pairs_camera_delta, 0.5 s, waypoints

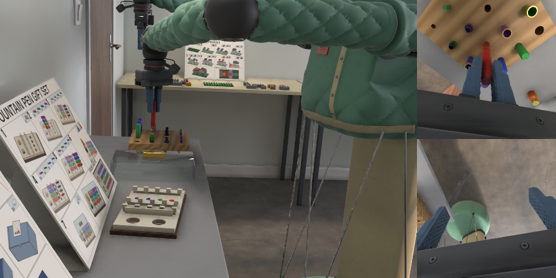R -254 -355 1787, -5 97 25, -8 -25 96, 110. L -173 -96 1479, -5 97 25, -78 12 -61, 14. Camera 422, 5 -97 -25

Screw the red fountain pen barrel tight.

R: position x=+0 y=+0 z=+0 | L: position x=+0 y=+0 z=+0 rotation rx=-0.2 ry=+3.9 rz=+0.9 grip=-14
